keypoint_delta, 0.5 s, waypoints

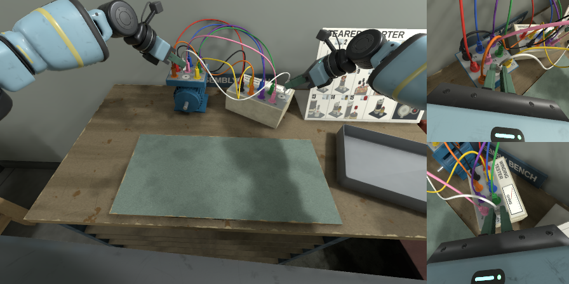R 256 349 536, -54 72 43, 63 1 78, 11. L -108 297 577, 55 71 44, 63 -1 -78, 11. Base. Camera 1348, 0 77 63, 100 0 0

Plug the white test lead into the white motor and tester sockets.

R496502501508500509494500492 L504500503493500509507500491 B500500500
